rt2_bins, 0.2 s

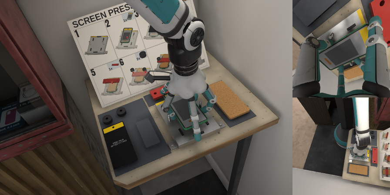R 614 198 53, 0 -1 -100, 100 6 0, 76, tips 0 -48 147, 100 -32 140, 28 38 147, -25 34 146, -100 -32 140. Camera 423 -204 575, 13 69 -71, 92 -35 -17

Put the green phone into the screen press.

0 128 128 118 128 128 128 157 128 128 128 128 128 128 128 128 128 128 128 128 128 128 128
